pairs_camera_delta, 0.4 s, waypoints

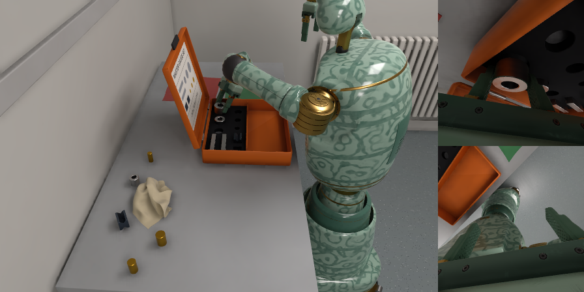R 352 -435 1323, 3 78 62, 56 -53 64, 110. L 9 -171 1503, -41 84 35, 50 53 -68, 53. Base. Camera 861, -2 -78 -62

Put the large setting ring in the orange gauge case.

R: position x=+1 y=+0 z=+0 | L: position x=+2 y=-1 z=+2 rotation rx=-0.1 ry=+0.3 rz=-0.3 grip=-9 | base forward=+0 left=+0 turn_left=+0.0
